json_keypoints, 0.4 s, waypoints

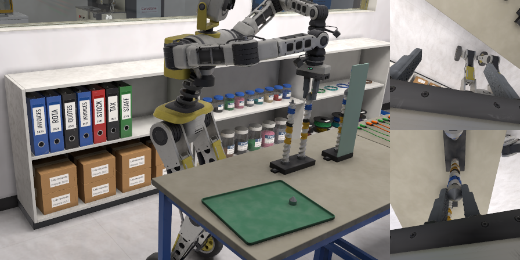R 493 9 276, 0 0 -100, -99 14 0, 23. L 378 317 332, 0 0 -100, 0 -100 0, 110. Base. Camera 1030 -1572 741, -51 78 -36, 83 56 4
{"right": {"points": [492.4, 8.7, 395.8, 514.2, 5.9, 275.8, 471.3, 12.1, 275.7]}, "left": {"points": [377.7, 316.9, 452.4, 377.8, 251.9, 332.4, 377.8, 381.9, 332.4]}, "base": [0.0, 0.0, 0.000]}

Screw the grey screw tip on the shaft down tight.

{"right": {"points": [493.4, 8.3, 396.0, 503.4, 6.1, 276.0, 484.1, 11.1, 276.0]}, "left": {"points": [378.2, 316.8, 452.5, 378.2, 251.8, 332.6, 378.2, 381.8, 332.5]}}
